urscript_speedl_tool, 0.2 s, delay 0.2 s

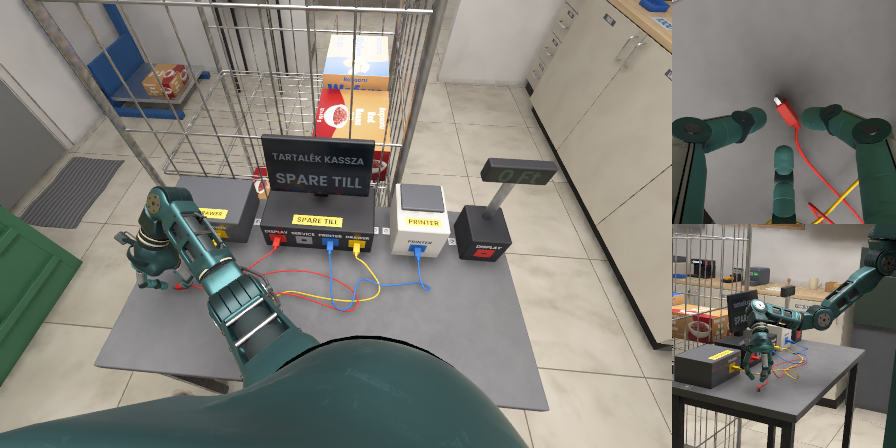R -399 670 313, -8 100 -6, 78 10 62, 36, tips 0 -26 152, 23 13 152, -23 13 153. Base. Head 17 54. Camera 724, 0 81 58, 100 0 0

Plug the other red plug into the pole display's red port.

speedl(in_tool([-0.003, 0.001, 0.056, -0.02, -0.01, -0.01]), a=5)
rq_move(203)
set_thumb([0.000, 0.012, -0.004])
set_index([-0.013, -0.006, -0.004])
set_middle([0.018, -0.011, 0.000])
set_base([0.000, 0.000, 0.00])
set_head([0.00, 0.00])
